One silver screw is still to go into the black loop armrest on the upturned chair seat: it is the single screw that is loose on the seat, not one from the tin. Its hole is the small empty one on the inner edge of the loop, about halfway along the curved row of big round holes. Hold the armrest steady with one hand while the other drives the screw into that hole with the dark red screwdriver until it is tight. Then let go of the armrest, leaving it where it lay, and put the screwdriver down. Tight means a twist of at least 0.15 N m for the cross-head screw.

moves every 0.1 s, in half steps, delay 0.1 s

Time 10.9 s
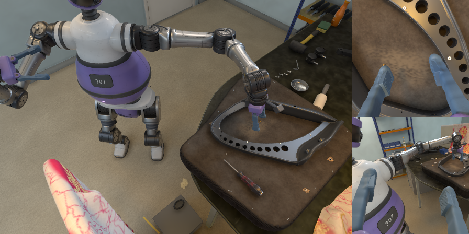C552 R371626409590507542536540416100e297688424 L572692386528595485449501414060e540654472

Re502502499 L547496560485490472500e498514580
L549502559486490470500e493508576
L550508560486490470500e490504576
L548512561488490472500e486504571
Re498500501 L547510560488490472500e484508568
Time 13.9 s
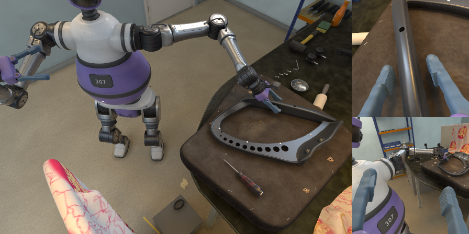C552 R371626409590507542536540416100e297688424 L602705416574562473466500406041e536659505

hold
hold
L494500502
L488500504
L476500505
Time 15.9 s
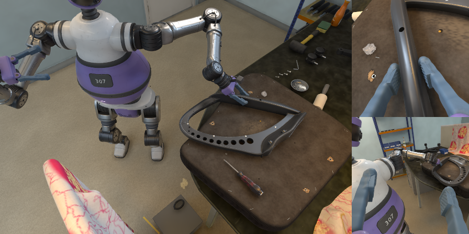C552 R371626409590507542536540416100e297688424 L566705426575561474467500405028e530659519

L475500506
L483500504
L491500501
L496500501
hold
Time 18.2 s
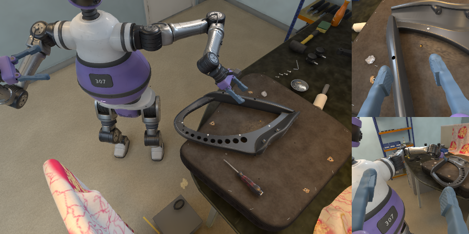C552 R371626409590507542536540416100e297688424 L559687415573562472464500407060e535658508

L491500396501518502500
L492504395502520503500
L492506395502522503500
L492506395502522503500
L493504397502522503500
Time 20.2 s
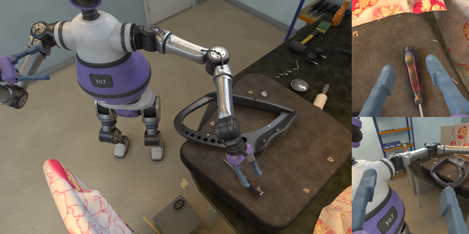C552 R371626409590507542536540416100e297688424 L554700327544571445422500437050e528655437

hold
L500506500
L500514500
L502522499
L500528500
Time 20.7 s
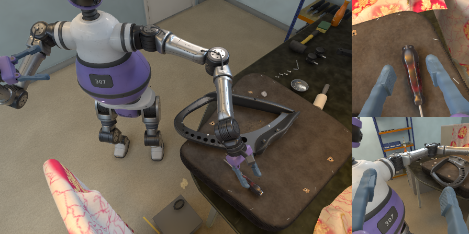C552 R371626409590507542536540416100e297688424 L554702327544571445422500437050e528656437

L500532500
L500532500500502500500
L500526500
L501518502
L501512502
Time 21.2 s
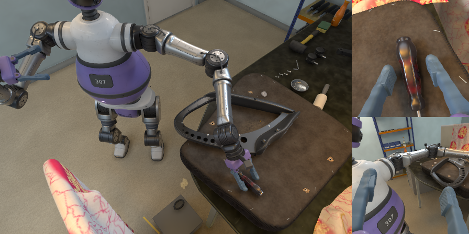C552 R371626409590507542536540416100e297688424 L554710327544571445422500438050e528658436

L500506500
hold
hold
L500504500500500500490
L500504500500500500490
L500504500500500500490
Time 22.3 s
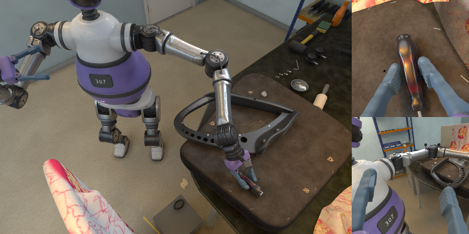C552 R371626409590507542536540416100e297688424 L554711327544570445422500438026e528659436

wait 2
L502496499
L500486500
L498468501
L494454502
L479450505498506501500
R502502499500500500460 L463450509497512500500
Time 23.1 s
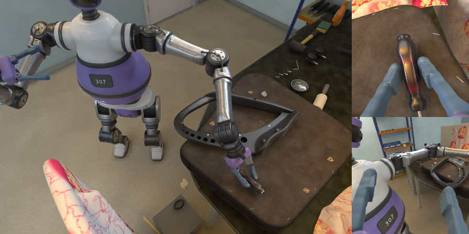C552 R371626409590507542536540416100e297688424 L553705327544571445422500438026e529657437

R509506499503502500460 L442456519494516499500
R517512496507506500460 L423464523494520499500
R530522491512512499460 L411470526494524499500
R544530486514516500460 L405472528493528500500
R556538485519520499464 L403472529491528501500
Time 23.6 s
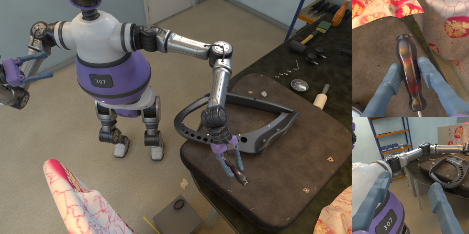C552 R375629407592505538532544416060e298691425 L536694332535567435413498452026e533655447

R563544482522524497500 L402472530492528499500
R564546479522524497500 L402474530492528499500
R564546479523524498500 L403474529493528500500
R567546480523526498500 L403472529493528500500
R567546480523526498500e517532517 L402472530493528500500
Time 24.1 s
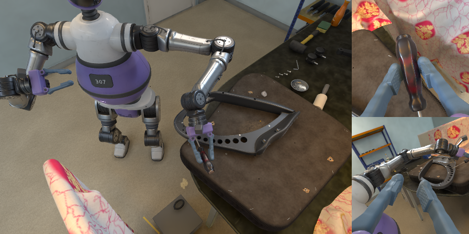C552 R393641402598497518516561422024e300701431 L509686341516561423403496477026e536655455

R565548478523524498500 L402474530493528500500
R565548478523524498500e509514509 L402474530493528500500e500492500
R564548479524524500500e519518509 L402472530492528499500e499490496
R564548479524526500500e531524510 L402470530490528500500
R564548479522526499500e539524509 L402474530493526500500
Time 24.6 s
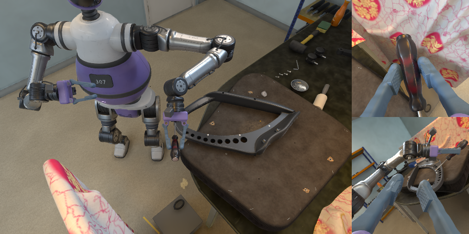C552 R411654396600494494500577436024e305708435 L481678350495555416400496503026e537653456

R564548479522524499500 L402472530493526500500
R564548479523524498500 L403472532492528499500
R562546481523524498500 L405472533492528499500
R556542482522522499500 L416474527493524500500
R547536484517520500500 L427480522494520499500
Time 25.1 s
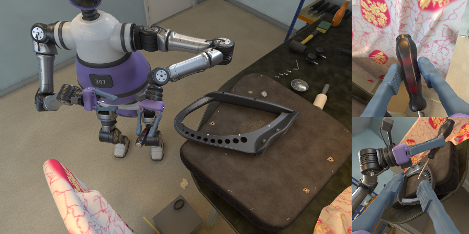C552 R429667391595497470489589455024e320717439 L454670359474548416404499529026e534652449

R532528487513514501500 L448486517496516501500
R521518492507510500500 L468490510496510501500
L485496506
R503502500 L494498502500502500500e499494498
Le501494502
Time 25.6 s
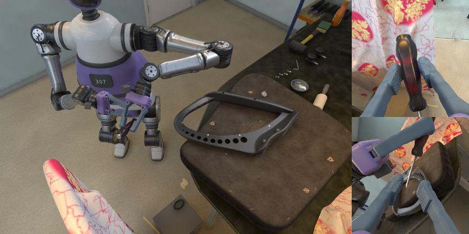C552 R438674388591500459485593466024e334722446 L442667363464545418409500540026e532652444

R500500500
hold
hold
R507500495
R514500492503498500500
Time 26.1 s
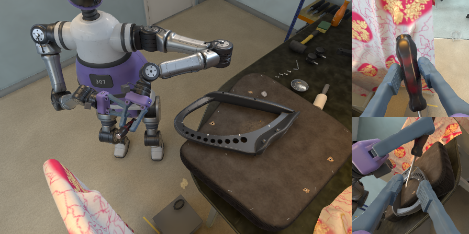C552 R438674388591500459485593466024e334722446 L441667362464545419409500541026e532651444

R526500489e504482475
R533500484e499472464
R538500481500498500500e503468463
R539500482e515474472
R534500486503498500500e518480480
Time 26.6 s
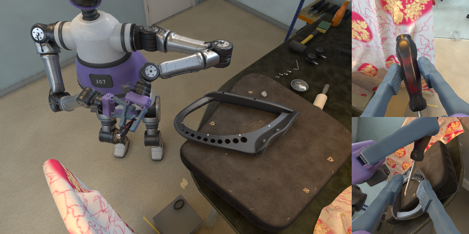C552 R445674384592500461485593467024e335717439 L441667362464545419409500541026e532651444

R525500490e511484485
R515500494500500500500e507488490
R509500496
hold
R502500499
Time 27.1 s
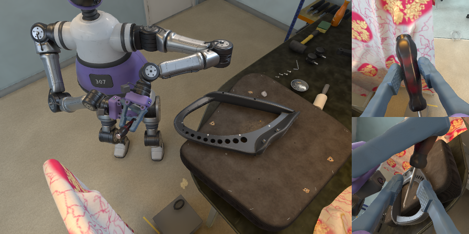C552 R452674382592501461486594468024e339713435 L441667362464545419409500541026e532651444

R500500500500500500476
R500500500
hold
hold
hold
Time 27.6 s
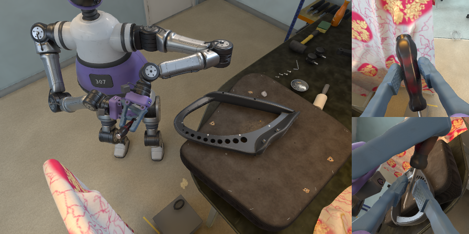C552 R452674382592501461486594468004e339713435 L441667362464546419409500541026e532651444

hold
hold
hold
L500500500500500500529
hold
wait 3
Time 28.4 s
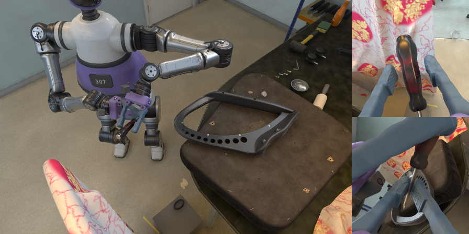C552 R452674382592501461486594468003e339713435 L441667362464545419409500541055e532651444

hold
R500500500497500502500 L501500502503498500500
R499502498494500502500 L501502502506498498500
R497508495488500504500 L500502500510496497500
R495512493481500508500 L500504500518492497500
R496516491475500510500 L502506499525488497500
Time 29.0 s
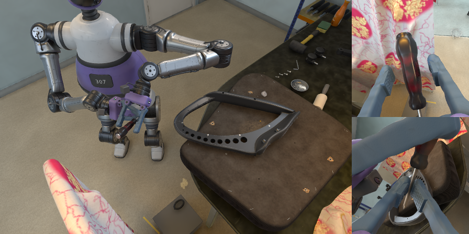C552 R452675381592501461484592463003e337712434 L442667363466550420408499539055e531650443

R495518489471500511500 L500506500529488496500
R494518487468500513500 L501506502531486495500
R495518486469500515500 L501506502531486495500
R494518485469500515500 L501506502531486495500e475472468
R494516485468500513500 L501506502531486495500
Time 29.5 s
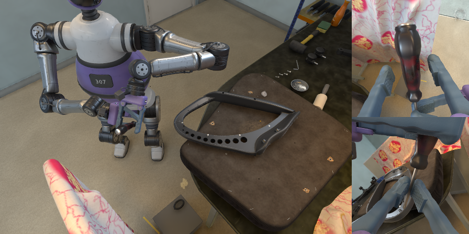C552 R450680378592501461474576440003e331708430 L442669363477571433404493526055e526646434

R491516484468500513500e475472478 L501506502531486495500
R493514483468500513500e477470477 L501506502533486494500
R493512483469500515500 L501506504533486494500
R492512481469500515500 L501506504531486495500
R492510481469500512500 L500504503531486495500
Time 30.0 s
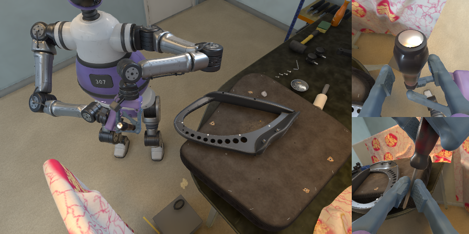C552 R448684373592501461466550420003e325701425 L442670364488589456401492511055e518640425

R491508480469500512500 L501504502531486495500
R492506479468500513500 L500506503531488495500
R492506479469500515500 L501504504531488495500
R491504480470500514500e493482490 L501506504528486495500
R492504481474500511500 L500510503525488494500
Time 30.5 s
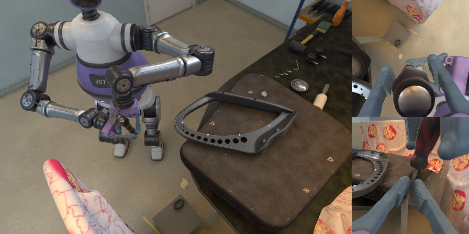C552 R446686368592500461461519410003e322694420 L442672364496599484400496496055e509637417

R495504486481500508500 L501512502519492496500
R496502491486500505500 L501512502513494498500
R497500495492500503500 L501512502
L500512500
L500508500500500500500
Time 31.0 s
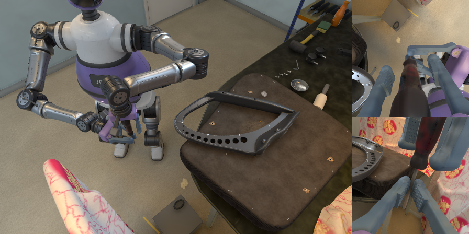C552 R444687364592500461461500408003e320691419 L442675365500600500401500488055e504637413

hold
L500500500500500500460
L500498500500500500460
L500498500500500500460
L499500498
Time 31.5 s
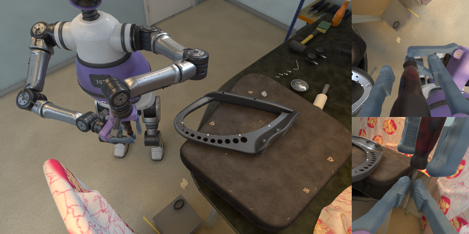C552 R444687364592500461461500408003e320690419 L443676365500600500401500488054e504638413

L499500498500500500464
L500500500
hold
hold
hold
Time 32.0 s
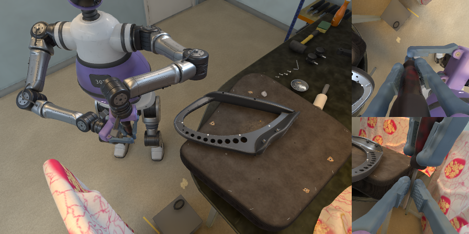C552 R444687364592500461461500408003e320691419 L442676365500600500401500488016e504638413

hold
R500500500500500500524
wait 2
R500500500
R498500501 L506498501500498500500
R495500503 L517496503500494500500
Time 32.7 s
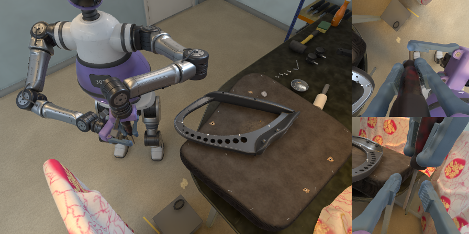C552 R444687364592500461461500408030e320691419 L442676365500600500401500488016e504638413

R489502505 L535494507500486500500
R484504509 L555494512500478500500
R485506513506500498500 L574494514500472500500
R490508517512498496500 L588494516500468500500
R503510522519496496520 L595494516500464500500e551502552
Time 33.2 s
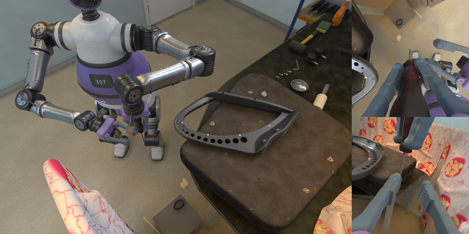C552 R441688366592501461461502408030e317693420 L454674367500600500404500472016e512639420

R516516526525496494500 L598496517502464499500
R522518528530494494500 L596498518502464499500
R527518528533494494500 L596502518502464499500
R530516528534494493500 L596502518500464500500
R529518531534494493500 L596504518499464498500
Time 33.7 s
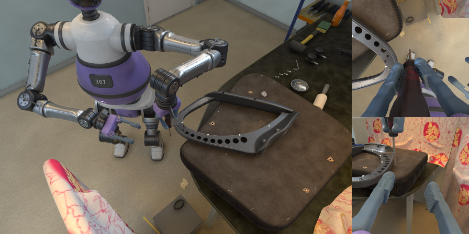C552 R445692373594505466466527410050e319695421 L481674372499600500419500441016e526642435

R529518531534496493500 L596506518499464498500
R529518531534496493500 L594512519502462499500
R530518528534494493500e519498499 L590516517502464499500
R530518528534494493500e518492495 L578516513500470500500
R527518528534494493500 L560512512499478498500
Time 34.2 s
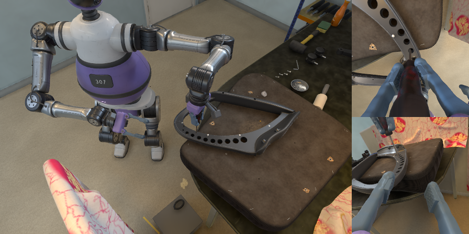C552 R454697382596508473473558423050e325697422 L508677377500600500445500416016e534647448

R528516529534494493500 L540508508500486497500
R528516529534494493500 L522504504502476499500
R529520531534494493500 L508504501500456500500
R529516531533494491500 L502504499500442500500
R530516532534494493500e523446474 L499504498500438500500
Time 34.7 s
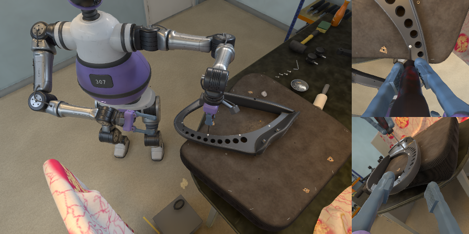C552 R462702390598509481482582445050e331696421 L518679379500600500470500404016e536649453

R530516528534496493500e531426468 L499502498500436500500
R527518525533496494500 L500502500500436500500
R527518528533494494500 L500504503500436500500
R528518529534494493500 L498504501500438500500
R528516529533494494500 L500502500500452500500
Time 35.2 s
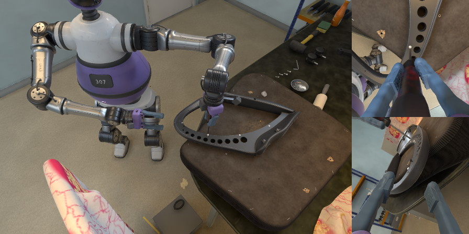C552 R470707398599507489490596474050e339681415 L518680379500600500531500405016e536649453

R530514525530494494500 L500500500500476500500
R531510520524496495500
R532508514516498498500
R532506507509500499500
R533502501504500499500
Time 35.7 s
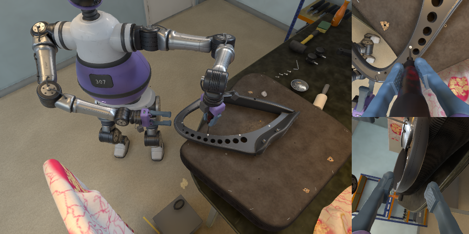C552 R479710404600504495496600498050e350678417 L518681379500600500551500414016e536650453

R532502500e535500512
R529502499e525514514
R522500499e515524514
R513500498e508528511
R509500499e501522509
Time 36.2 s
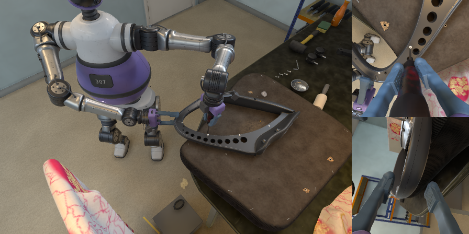C552 R487711404600504495496600500050e358680420 L518681379500600500551500414016e536649453

hold
hold
hold
R500500500500500500460
R500498500500500500460
R500498500500500500460
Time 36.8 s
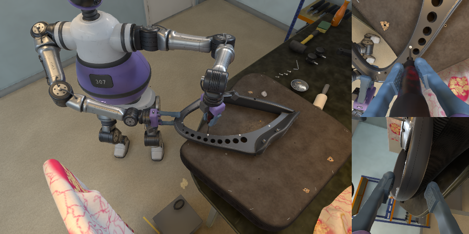C552 R488711404600504495496600500050e358683421 L518681379500600500551500414016e536650453

R500500500500500500460
R497502500500500500475
hold
hold
hold
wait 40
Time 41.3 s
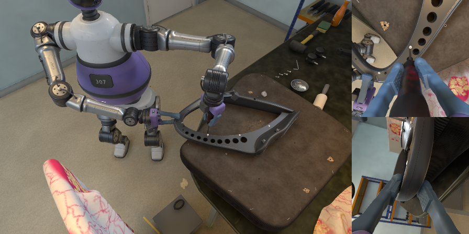C552 R488710404600504495496600501025e358683421 L518681379500600500551500414016e536650453

hold
hold
hold
hold
hold
hold
hold
hold
hold
hold
hold
hold
hold
hold
hold
hold
hold
hold
hold
hold
hold
hold
hold
hold
hold
hold
hold
hold
hold
hold
hold
hold
hold
hold
hold
hold
hold
hold
hold
hold
hold
hold
hold
hold
hold
hold
hold
hold
hold
hold
hold
hold
hold
hold
R500502500
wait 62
L502506499
L504512499
L503510500
L500506500
L499504498
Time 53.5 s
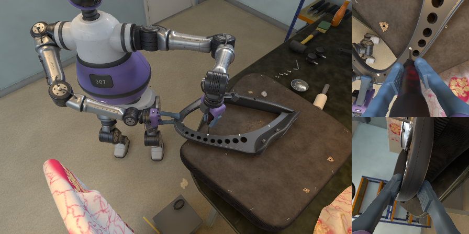C552 R488710404600504495496600501024e358683421 L518682379500600500551500414016e536650454

L500504500
L500506500
L500508500
L500508500
L500512500
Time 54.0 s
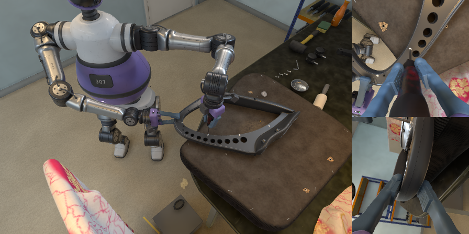C552 R488710404600504495496600501024e358683421 L518684379500600500551500414016e536650454

hold
hold
L502512499
hold
hold
L502512499500544500500e499492506
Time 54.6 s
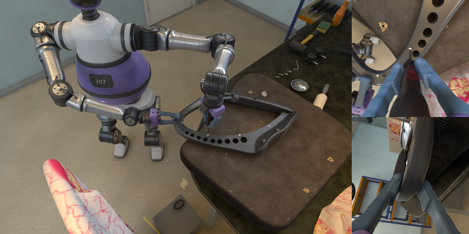C552 R488710404600504495496600501024e358682421 L518684379500600500551500414016e536650454

L502512499500590500500e502494506
L502512499500604500500
L502512499502606499500
L502512499502606499500
L502512499500606500500
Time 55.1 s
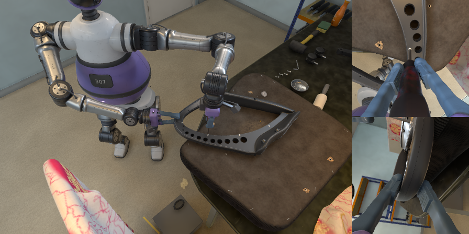C552 R488710404600504495496600501024e358682421 L518684379500600500481500402016e536649454

L503512498500608500500
L503512498500606500500
L500512497500606500500
L500512497499606498500
L500512497500606500500
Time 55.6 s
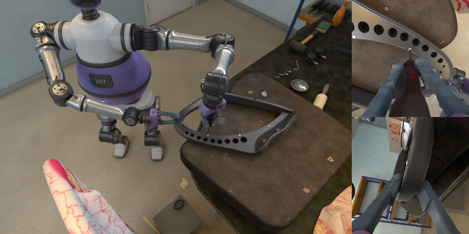C552 R488710404600504495496600501024e358682421 L518684379500600500407500463016e536650454

L502512499500606500500e500496507
L502512499500606500500
L502512499500606500500
L502512499500606500500
L502512499500606500500
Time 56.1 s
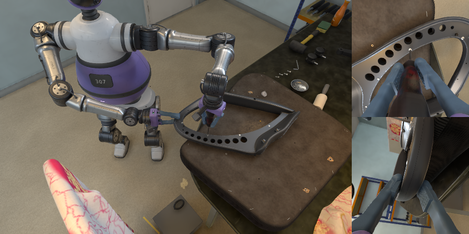C552 R488710404600504495496600501024e358682421 L518684379500600500419500558016e536649454

L502512499500606500500
L502512499500606500500
L502512499500606500500
L502512499500608500500
L502512499498608501500
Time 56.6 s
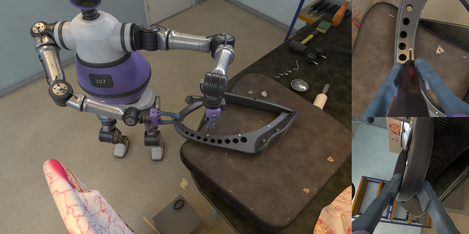C552 R488710404600504495496600501024e358682421 L518684379500600501505499600016e536650454

L502512499498606501500e500496507
L502512499500606500500
L500512497500598500500
L500506497500562500500
L502500499
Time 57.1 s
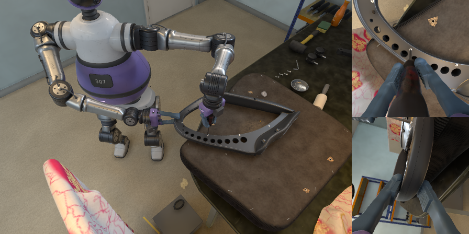C552 R488710404600504495496600501024e358682421 L518684379500600501586499551016e536650454

L502496499
L502494499498494501500
L499494498498456501500
L499496498500416500500
L500500500502400499500
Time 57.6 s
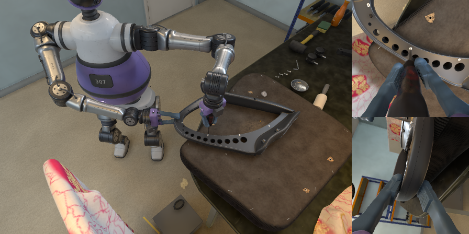C552 R488710404600504495496600501024e358683421 L518683379500600500583500555016e536650454

L500500500500398500500
L500500500500396500500
L502500499500396500500
L500500497500396500500
L500500500500396500500e500496503
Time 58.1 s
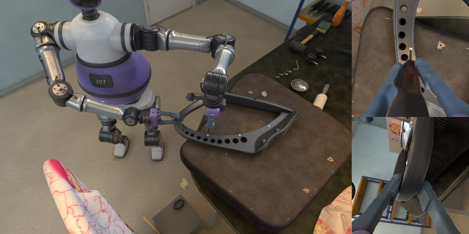C552 R488710404600504495496600501024e358683421 L518683379500600500500500600016e536650453

L500500500500396500500
L502500499500396500500
L502500499500396500500
L500500500500396500500
L501500502500396500500
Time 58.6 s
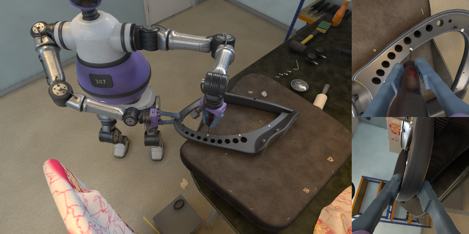C552 R488710404600504495496600501024e358682421 L518683378500600500416500554016e536650453

L501500502500396500500e500496503
L500500500500396500500
L500498500500396500500
L500500500500396500500
L500500500500396500500
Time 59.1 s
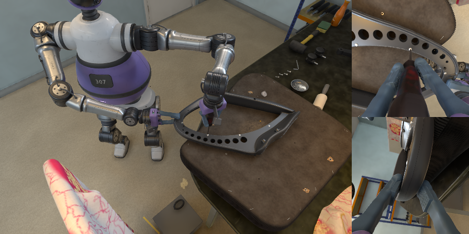C552 R488710404600504495496600501024e358683421 L518683379500600500409500458016e536650454

L500500500500396500500
L501500502500396500500
L501500502500396500500e500496503
L500500500500396500500
L500498500500396500500
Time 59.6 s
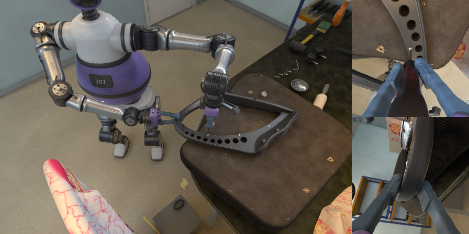C552 R488710404600504495496600501024e358683421 L518683379500600500487500401016e536650454

L500500500500402500500
L500504500500440500500
L500508500
L500510500
L500514500
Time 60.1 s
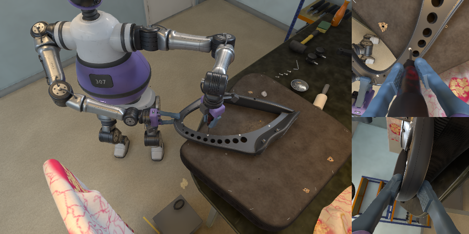C552 R488710404600504495496600501024e358682421 L518683379500600500551500414016e536650454

L500516500501500502500
hold
hold
hold
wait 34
L502506499
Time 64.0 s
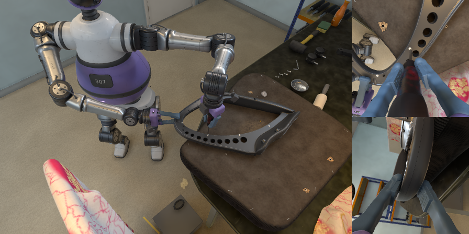C552 R488710404600504495496600501024e358682421 L518683379500600499551499414016e536650454

L502498499
L501496502
L501496504
hold
hold
